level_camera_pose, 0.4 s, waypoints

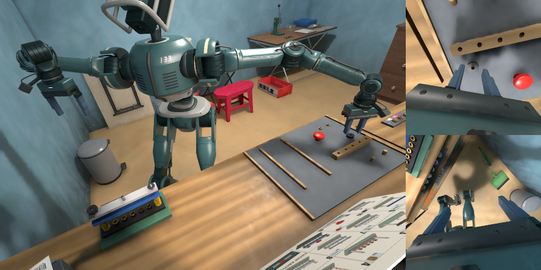R -519 312 633, 0 100 0, -98 0 21, 110. L 566 575 687, -1 100 0, -100 -1 0, 40. Base. Camera 623, -8 60 80, 99 13 0
R370578408500600500402500521110 L641644422499600500400499500040 B500500500

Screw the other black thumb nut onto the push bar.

L642650422500600500400500493040
